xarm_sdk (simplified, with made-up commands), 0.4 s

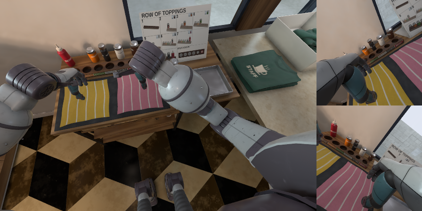R 573 -24 924, 0 -1 -100, 100 -1 0, 63, tips 22 16 153, 34 98 155, 9 99 155. L 600 281 889, 0 0 -100, -100 0 0, 63, tips 21 -15 153, 34 -98 155, 9 -99 154. Base. Camera 177 -13 1421, 43 -10 -90, -21 -98 0
right.set_servo_cartesian([573.0, -24.3, 924.1, 179.9, 0.5, 89.3])
right.set_gripper_position(448)
right.move_thumb(21.6, 15.7, 153.2)
right.move_index(33.5, 98.3, 154.6)
right.move_middle(8.7, 99.5, 154.5)
left.set_servo_cartesian([600.1, 280.6, 888.6, -179.9, 0.1, -90.1])
left.set_gripper_position(450)
left.move_thumb(21.3, -15.2, 153.3)
left.move_index(33.9, -98.3, 154.6)
left.move_middle(8.8, -99.0, 154.5)
base.move(0.0, 0.0, 0.0)

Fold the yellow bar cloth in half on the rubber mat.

right.set_servo_cartesian([589.6, 83.1, 891.4, 179.7, 0.2, 89.4])
right.set_gripper_position(417)
right.move_thumb(21.6, 18.2, 153.3)
right.move_index(33.5, 97.1, 154.6)
right.move_middle(8.9, 97.9, 154.5)
left.set_servo_cartesian([607.0, 342.1, 868.4, -179.3, -0.1, -90.6])
left.set_gripper_position(387)
left.move_thumb(21.2, -18.6, 153.2)
left.move_index(33.8, -96.4, 154.7)
left.move_middle(9.8, -97.6, 154.5)
